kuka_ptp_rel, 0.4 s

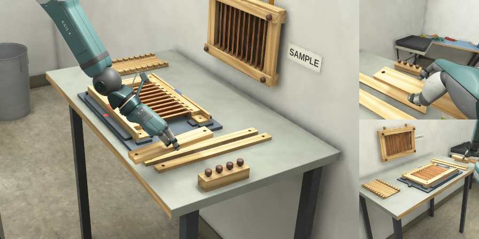R joints 102 56 92 -17 48, -47 -684 74, 37 -42 -83, -75 -66 0, 26, tips 15 18 124, 15 73 125, 6 44 64. Torso joints 748. Base. Camera -1223 -921 763, 87 16 -46, 19 -98 1

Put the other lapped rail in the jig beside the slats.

PTP_REL {A1 -1.14, A2 -3.71, A3 5.91, A4 -3.00, A5 1.65}
GRIP(10.6)
SET_middle({middle_x 0.0, middle_y 1.0, middle_z -1.6})
